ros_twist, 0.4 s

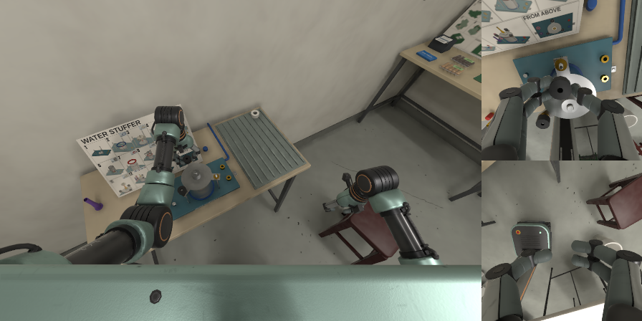R 351 -347 970, 1 1 -100, 7 -100 0, 26, tips 0 -22 130, 12 21 131, -12 21 131. L 554 217 988, 0 0 -100, 23 -97 0, 24, tips 0 21 145, 12 -21 146, -12 -20 147. Base. Head 0 57. Camera 123 -1 1654, 54 0 -84, 0 -100 0

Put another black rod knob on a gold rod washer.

right_twist: {linear: {x: 0.000, y: 0.000, z: 0.000}, angular: {x: 0.00, y: 0.00, z: 0.00}}
right_gripper: {position: 0.026}
right_thumb: {thumb_x: 0.000, thumb_y: 0.000, thumb_z: 0.000}
right_index: {index_x: 0.000, index_y: 0.000, index_z: 0.000}
right_middle: {middle_x: 0.000, middle_y: 0.000, middle_z: 0.000}
left_twist: {linear: {x: 0.001, y: 0.000, z: -0.009}, angular: {x: 0.00, y: 0.00, z: 0.00}}
left_gripper: {position: 0.009}
left_thumb: {thumb_x: 0.000, thumb_y: 0.000, thumb_z: 0.000}
left_index: {index_x: 0.000, index_y: 0.000, index_z: 0.000}
left_middle: {middle_x: 0.000, middle_y: 0.000, middle_z: 0.000}
cmd_vel: {linear: {x: 0.000, y: 0.000}, angular: {z: 0.000}}
head: {pan: 0.00, tilt: 0.00}
